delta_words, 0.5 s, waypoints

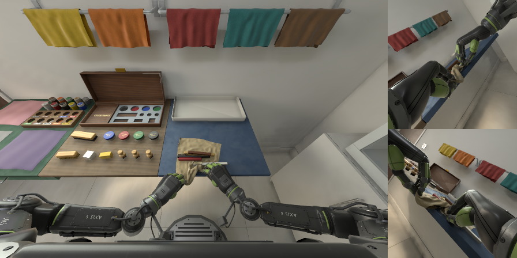R 57 583 247, -42 71 57, -42 -70 57, 0, tips 15 38 125, 21 51 126, 4 53 126, -13 48 122, -28 51 110. L -51 590 195, 36 81 46, -51 59 -63, 0, tips 17 -49 121, 20 -59 126, 4 -50 124, -13 -48 122, -28 -50 110. Base. Head 0 49. Camera 1406, 0 75 66, 100 0 0

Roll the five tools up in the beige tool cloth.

R right 7 up 1 near 4t502523492i499489496m500493498r500499500l501499500 L right 1 near 1t502478488i500522490m501507496r500500500l500500500
